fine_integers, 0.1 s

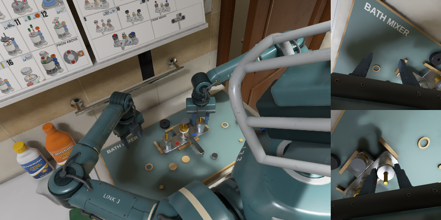R 455 -80 916, 1 0 -100, -54 -84 0, 41. L 511 200 940, 0 0 -100, 29 -96 0, 61. Base. Camera -57 310 1661, 63 -29 -72, -50 -86 -9
45512,-7970,91595,-30137,8779,-79,4053,51058,19985,94031,31067,4638,-4,6092,0,0,0

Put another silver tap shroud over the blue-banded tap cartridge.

45511,-7971,91496,-30134,8764,-83,5053,51066,19981,94020,31068,4638,-8,6092,13,8,3
